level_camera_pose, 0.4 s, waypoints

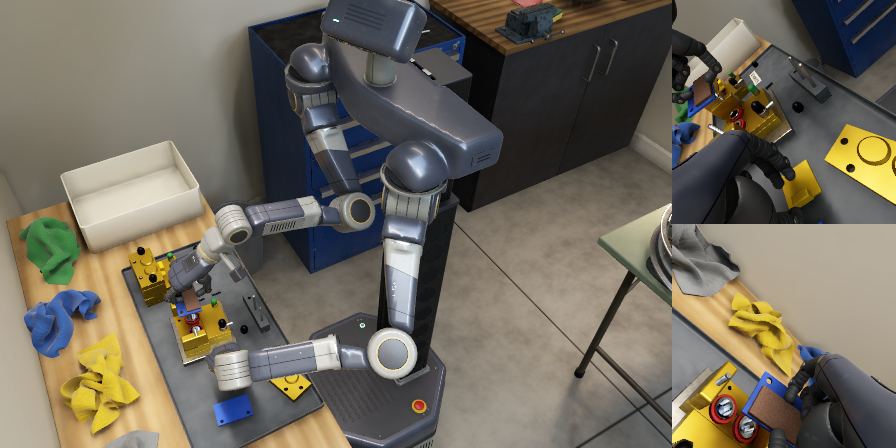R -344 1137 893, -14 99 10, -88 -8 -46, 17, tips 18 24 108, 18 67 108, 6 45 62, -10 43 56, -22 42 51. L -223 1221 734, 0 100 0, 39 0 -92, 26, tips 15 -26 124, 24 -67 125, 6 -67 125, -10 -40 66, -21 -39 60. Base. Camera 1272, 0 71 71, 100 0 0
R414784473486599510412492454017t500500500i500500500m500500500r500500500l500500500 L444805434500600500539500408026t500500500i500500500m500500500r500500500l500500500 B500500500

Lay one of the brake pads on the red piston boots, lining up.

R414793468487599510409492459002t501523488i503479487m500500501l501499501 L444805434500600500540500408026i500500499
